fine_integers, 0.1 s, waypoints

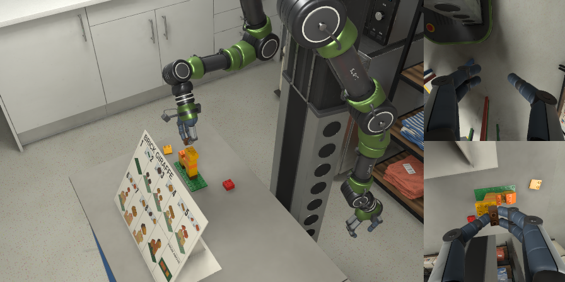R 285 -92 989, 2 -2 -100, 13 -99 2, 9, tips 0 -14 144, 12 12 146, -12 13 146. L -239 262 684, -2 0 -100, -99 13 2, 46, tips 0 32 145, 12 -31 147, -12 -31 147. Base. Camera 551 972 1985, -23 -70 -68, -95 33 -2
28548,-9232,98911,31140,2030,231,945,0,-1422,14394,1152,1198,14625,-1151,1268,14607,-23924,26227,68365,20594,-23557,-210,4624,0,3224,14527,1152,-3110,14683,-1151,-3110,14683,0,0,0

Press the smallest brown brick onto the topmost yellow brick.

28516,-9185,96882,31101,1864,369,0,0,532,13430,1151,-592,13751,-1151,-377,13913,-23939,26224,68368,20590,-23552,-215,4594,0,3183,14534,1151,-3097,14707,-1151,-3097,14707,42,12,2
